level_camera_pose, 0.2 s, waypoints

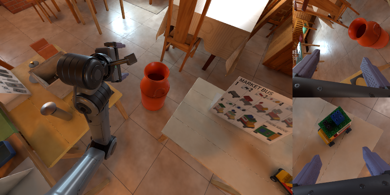R 702 617 -193, 37 93 0, 1 0 -100, 94. L -91 318 314, 23 61 76, 5 77 -64, 94. Base. Camera 799, 0 90 44, 100 0 0
R675654202537593500501500400094 L477579329523561576505577436094 B500500500

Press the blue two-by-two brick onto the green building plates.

done
